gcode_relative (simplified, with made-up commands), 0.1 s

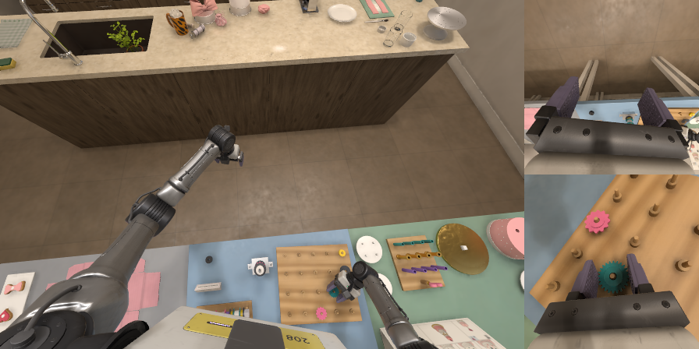R 67 -343 41, -61 51 -60, 64 77 0, 46. L 543 202 273, 0 0 -100, 0 -100 0, 94. Base. Camera 215 8 1002, 36 5 -93, 15 -99 0

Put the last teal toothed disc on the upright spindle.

T1 G91 G1 X-0.3 Y1.9 Z10.0 A0.0 B0.0 C0.0 S42.9
